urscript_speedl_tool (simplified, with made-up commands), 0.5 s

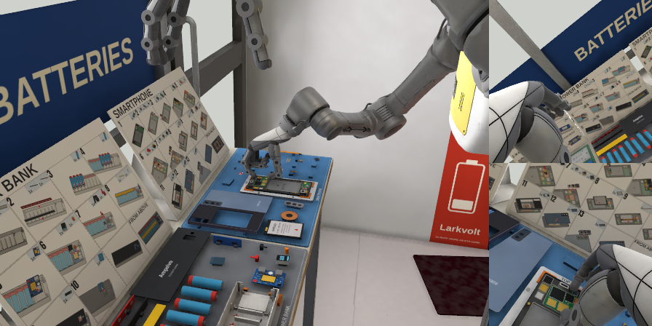R 42 579 1120, -6 98 -16, -96 -1 28, 17, tips 16 28 122, 17 74 124, 7 47 80, -11 43 72. L -37 118 542, 0 100 0, 96 0 -27, 104, tips 9 10 133, 25 -112 135, 6 -113 135, -11 -113 131. Base. Camera 1464, 0 43 90, 100 1 0

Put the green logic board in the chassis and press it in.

right: speedl(in_tool([-0.002, 0.000, 0.011, 0.02, 0.00, -0.01]), a=5)
right: rq_move(214)
right: set_thumb([0.000, 0.000, 0.000])
right: set_index([0.000, 0.000, 0.000])
right: set_middle([0.000, 0.000, 0.000])
right: set_ring([0.000, 0.000, 0.000])
left: speedl(in_tool([0.000, 0.000, 0.000, 0.00, 0.00, 0.00]), a=5)
left: rq_move(0)
left: set_thumb([0.000, 0.000, 0.000])
left: set_index([0.000, 0.000, 0.000])
left: set_middle([0.000, 0.000, 0.000])
left: set_ring([0.000, 0.000, 0.000])
set_base([0.000, 0.000, 0.000])
